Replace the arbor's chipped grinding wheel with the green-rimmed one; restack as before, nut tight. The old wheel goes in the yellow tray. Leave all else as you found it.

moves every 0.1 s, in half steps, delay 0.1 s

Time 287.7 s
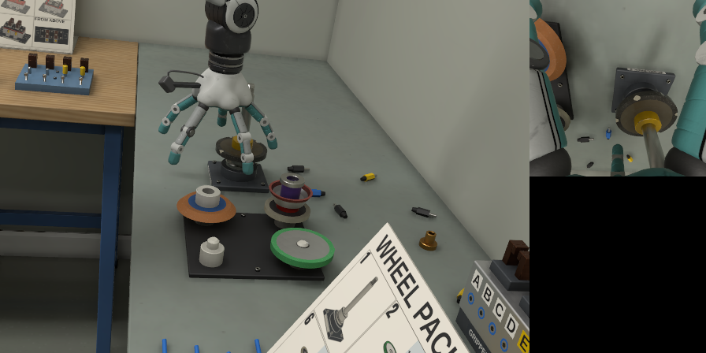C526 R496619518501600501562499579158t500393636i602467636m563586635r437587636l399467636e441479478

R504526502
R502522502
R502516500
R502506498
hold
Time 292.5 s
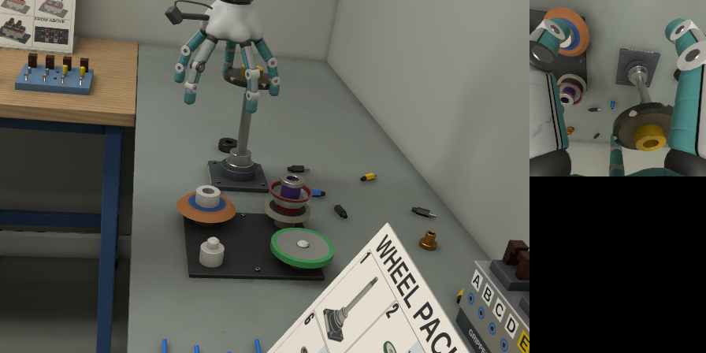C526 R496589512500600501561499579158t500414647i581474647m554570645r445570645l419474647e428464466

R493518411500498498500m467496503r531493504
R493526403m466496503r532493504
R491532397500498500500m465496503r533493503
R491536397500496500500r534492503
R491538399500496498500m464496502r535492503
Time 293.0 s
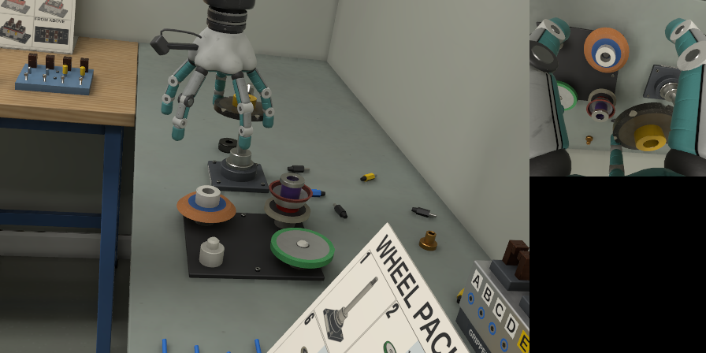C526 R494597486500600501559499581158t500414647i581474647m554570645r446569645l419474647e429461457

R491540399500496498500m463495502r535493503
R491542401500496500500m462495502r536493503
R491546403500496500500m461495502r537493503
R493548405500496498500m460495502
R491550407r538493503
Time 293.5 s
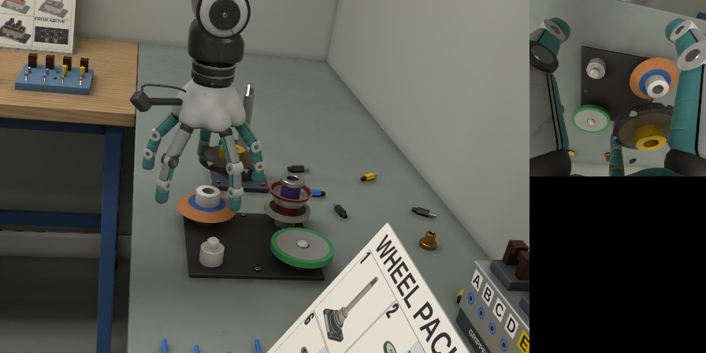C526 R492609462500600501556499583158t500414647i581474647m554570645r446569646l419474647e434462449

R491552413500498498500m459495502r539493502
R494550430m458495502r540493502
R495546446m457495502
R496536464m456495501r541493502
R497526482500498500500r542493502
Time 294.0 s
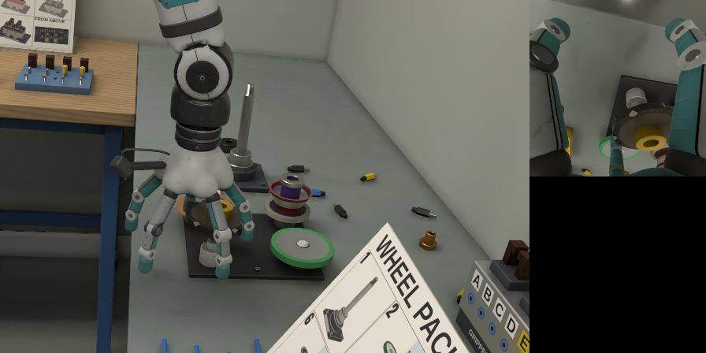C526 R491624442501600501555498584158t500414647i581474647m554570645r446569646l419474647e445470440

R498514494m455495501r543493502
R498504498500500498500m454495501
Rm454494501r544493502
Rm453494501r545493501
Rr546494501
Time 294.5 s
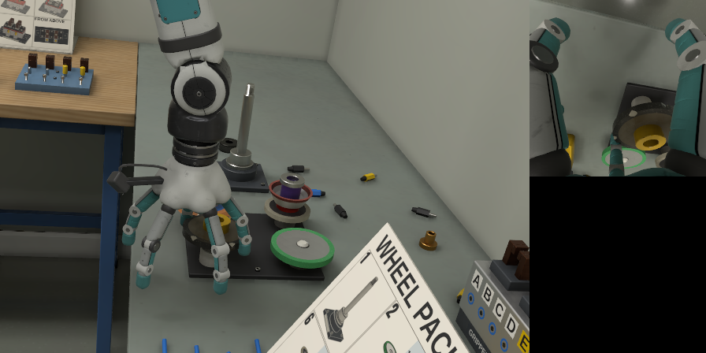C526 R491626441501600501554499584158t500414647i581474647m554569646r446569646l419474647e446471439

Rm453493501
R498502500506500498500r547494501
R496510500510500497500
R496516500m453493500r547493501
R498516498
R500518500r547494500
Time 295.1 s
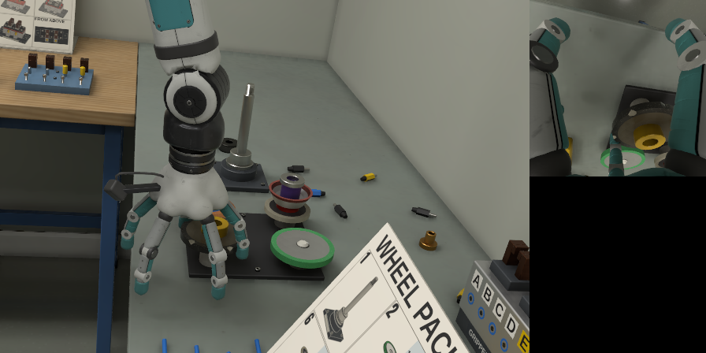C526 R490629441502600505554495584156t500414647i581474647m554568646r446567646l419474647e448473438

R498518500r547494500
R498510500m453494500
Rr547494500
hold
hold
